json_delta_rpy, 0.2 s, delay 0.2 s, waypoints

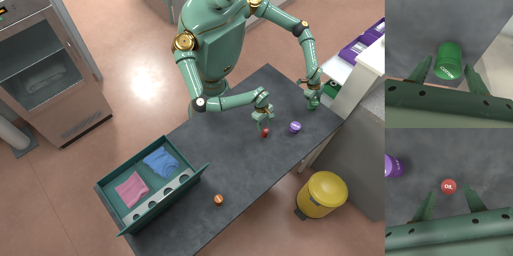R 572 -115 90, 35 -1 -94, 0 -100 1, 57. L 635 226 46, 35 0 -94, 0 100 0, 66. Base. Camera 981 -819 1398, -43 27 -86, 63 78 -8

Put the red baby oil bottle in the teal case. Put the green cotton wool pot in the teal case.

{"right": {"position": {"x": 5.6, "y": 1.0, "z": -12.7}, "rotation": {"roll": 0.1, "pitch": -0.2, "yaw": -0.1}, "grip": 0.48}, "left": {"position": {"x": -0.1, "y": 0.9, "z": -0.7}, "rotation": {"roll": -0.1, "pitch": -0.1, "yaw": 0.5}, "grip": 0.57}, "base": {"forward": 0.0, "left": 0.4, "turn_left": 0.0}}
